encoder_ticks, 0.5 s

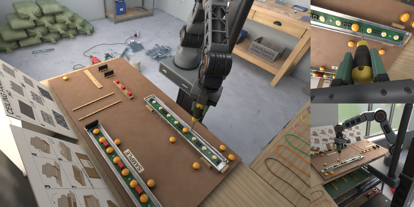R joints -47 27 91 0 62 -158, 392 357 207, 0 0 -100, -42 91 0, 31. Torso joints 540. Base. Camera 850 581 680, -50 -50 -71, -77 64 9
1513,2350,3084,2049,2756,248,31,540,0,0,2048

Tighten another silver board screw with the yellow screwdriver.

1510,2355,3085,2045,2749,872,21,540,0,0,2048
